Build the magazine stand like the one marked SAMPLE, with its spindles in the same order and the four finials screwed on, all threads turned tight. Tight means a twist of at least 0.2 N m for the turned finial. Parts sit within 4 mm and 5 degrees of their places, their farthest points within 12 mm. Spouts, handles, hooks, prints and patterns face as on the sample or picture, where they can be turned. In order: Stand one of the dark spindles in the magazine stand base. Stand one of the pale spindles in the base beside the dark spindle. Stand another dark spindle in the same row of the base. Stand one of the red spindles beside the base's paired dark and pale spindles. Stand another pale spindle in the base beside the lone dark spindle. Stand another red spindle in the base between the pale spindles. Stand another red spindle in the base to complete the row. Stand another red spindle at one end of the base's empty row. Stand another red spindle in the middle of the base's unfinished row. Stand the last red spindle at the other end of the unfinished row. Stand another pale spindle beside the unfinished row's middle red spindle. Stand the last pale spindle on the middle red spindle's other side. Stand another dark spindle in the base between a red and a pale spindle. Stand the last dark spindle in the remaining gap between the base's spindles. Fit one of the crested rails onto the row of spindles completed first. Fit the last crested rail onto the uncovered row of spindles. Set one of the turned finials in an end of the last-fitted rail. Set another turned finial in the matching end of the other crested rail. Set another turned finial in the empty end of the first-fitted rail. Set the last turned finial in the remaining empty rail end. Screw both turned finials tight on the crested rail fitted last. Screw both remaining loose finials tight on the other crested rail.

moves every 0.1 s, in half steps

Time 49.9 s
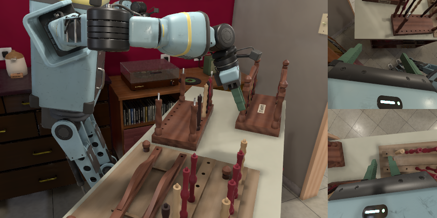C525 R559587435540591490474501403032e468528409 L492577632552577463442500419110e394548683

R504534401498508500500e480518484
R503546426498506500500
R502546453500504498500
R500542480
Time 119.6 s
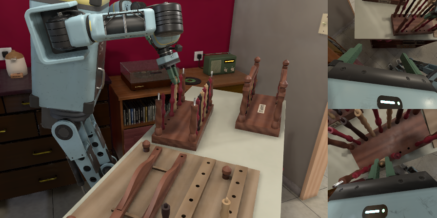C525 R514605539535591477447499415016e502530480 L492577632552577463442500419110e394548683

R500520500
R500528500
R502532500
R504530497
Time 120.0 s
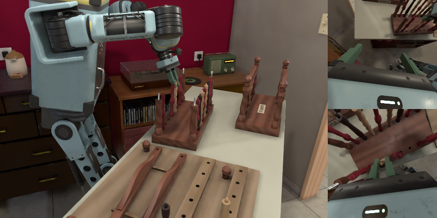C525 R514609539535591477447499415016e503532481 L492577632552577463442500419110e394548683

R504524497
hold
hold
hold
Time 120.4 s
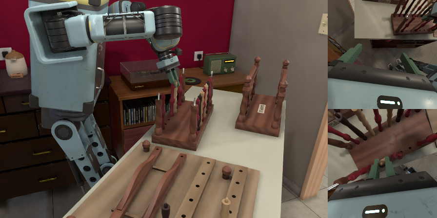C525 R514609539535591477447499415016e503532480 L492577632552577463442500419110e394548683

R502514498
R502506498502500502516e500494498
R502504500e500494498
R502500500
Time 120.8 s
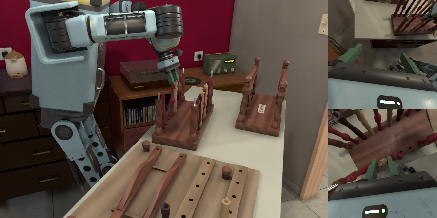C525 R514610539535591477447499415032e503532480 L492577632551577463442500419110e394548683

hold
hold
hold
hold
R500490500
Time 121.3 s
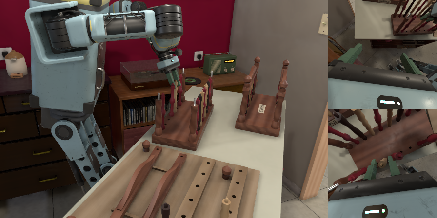C525 R514609539535591478447500415032e503532480 L492577632552577463442500419110e394548683

R500478500
R500460492
R501448475
R505444448
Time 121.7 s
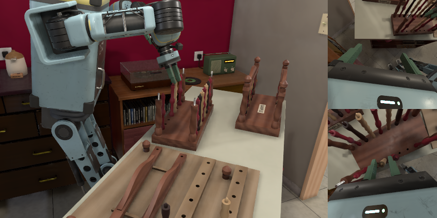C525 R514603538535591478447500415032e502527476 L492577632552577463442500419110e394548683

R509450418500504500500
R512464401500506500500
R512476393500506500500
R513484389498506500500
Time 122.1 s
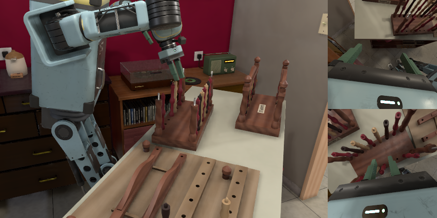C525 R516593517535591477444501417032e498521456 L492577632552577463442500419110e394548683

R513488389498506500500
R513492389500508500500e455494401
R513496389500508500500
R513498389498508500500
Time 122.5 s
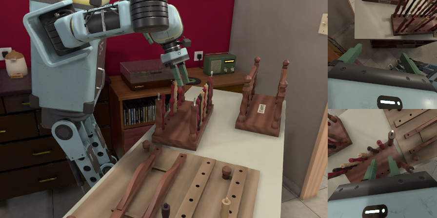C525 R519591493534591476440501420032e489520434 L492577632552577462442500419110e394548683

R513500389498506500500
R513498389500506500500
R513498387500508500500
R513498387498508500500e428516431
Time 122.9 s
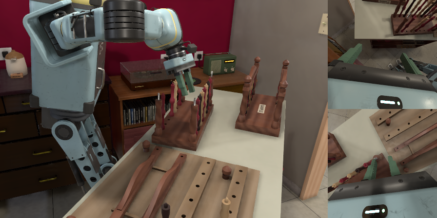C525 R522591473532591474437501423032e475524415 L492577632552577463442500419110e394548683

R513498389498506500500e428516440
R511496389500506500500e425520444
R511496389500508500500
R511494389500508500500
